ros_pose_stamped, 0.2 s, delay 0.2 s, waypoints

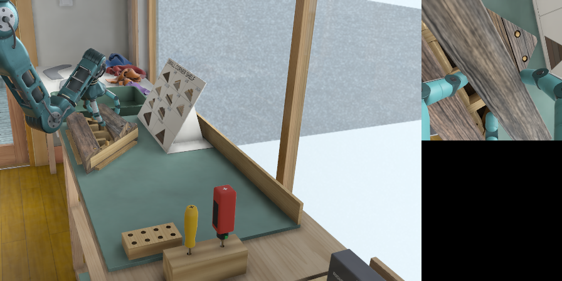R 411 266 131, 34 3 -94, 58 -79 19, 74, tips 0 -43 152, 43 25 152, -37 22 152. Base. Camera 99 -1331 725, 39 83 -39, 91 -41 4
pose: {position: {x: 0.4113, y: 0.2655, z: 0.1312}, orientation: {x: 0.931, y: 0.321, z: 0.168, w: 0.044}}
gripper: {position: 0.0739}
thumb: {thumb_x: 0.0000, thumb_y: -0.0431, thumb_z: 0.1520}
index: {index_x: 0.0427, index_y: 0.0247, index_z: 0.1524}
middle: {middle_x: -0.0375, middle_y: 0.0216, middle_z: 0.1521}
base: {forward: 0.0000, left: 0.0000, turn_left: 0.000}

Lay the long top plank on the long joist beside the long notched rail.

pose: {position: {x: 0.3842, y: 0.2922, z: 0.1124}, orientation: {x: 0.967, y: 0.255, z: 0.011, w: 0.002}}
gripper: {position: 0.0599}
thumb: {thumb_x: 0.0000, thumb_y: -0.0331, thumb_z: 0.1501}
index: {index_x: 0.0244, index_y: 0.0135, index_z: 0.1484}
middle: {middle_x: -0.0246, middle_y: 0.0139, middle_z: 0.1490}
base: {forward: 0.0000, left: 0.0000, turn_left: 0.001}
